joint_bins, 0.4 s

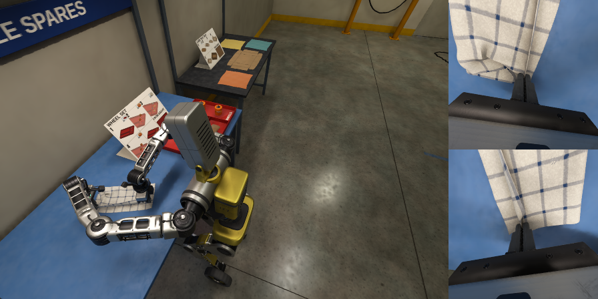R joints 106 -8 -102 86 -73 77 63, 345 123 28, 1 0 -100, 47 -88 0, 3. L joints 95 33 -96 60 -85 89 -127, 577 256 28, 1 0 -100, -44 90 0, 2. Torso joints 312. Base. Camera -219 475 1005, 25 -63 -74, -93 -37 0

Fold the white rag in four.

126 125 126 127 126 125 132 13 126 132 127 131 127 127 126 12 128 128 128 128
